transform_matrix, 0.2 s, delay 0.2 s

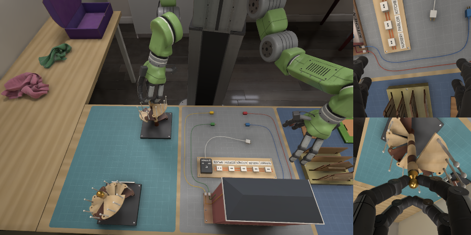R 416 -204 217, 33 -29 -90, 69 72 2, 7, tips 18 -9 145, 18 14 145, -18 5 145, -18 -5 145. L 438 348 139, 13 -16 -98, -99 -1 -13, 126, tips 18 74 147, 18 -74 147, -18 -74 147, -18 74 147. Base. Camera 794 17 734, -52 -15 -84, -23 97 -3
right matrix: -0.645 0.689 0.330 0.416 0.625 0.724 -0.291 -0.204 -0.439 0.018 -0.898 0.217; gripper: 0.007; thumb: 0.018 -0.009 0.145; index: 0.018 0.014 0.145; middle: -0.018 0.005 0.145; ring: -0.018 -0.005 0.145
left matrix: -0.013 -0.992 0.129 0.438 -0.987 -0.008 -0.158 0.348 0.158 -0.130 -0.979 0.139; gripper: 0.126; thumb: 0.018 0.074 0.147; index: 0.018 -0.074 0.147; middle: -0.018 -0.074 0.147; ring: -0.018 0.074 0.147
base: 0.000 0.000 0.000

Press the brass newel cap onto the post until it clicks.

right matrix: -0.646 0.689 0.329 0.415 0.624 0.725 -0.292 -0.204 -0.439 0.017 -0.898 0.205; gripper: 0.000; thumb: 0.018 0.012 0.133; index: 0.018 -0.019 0.128; middle: -0.018 -0.026 0.124; ring: -0.018 0.026 0.125
left matrix: -0.013 -0.991 0.130 0.437 -0.988 -0.008 -0.157 0.348 0.157 -0.130 -0.979 0.140
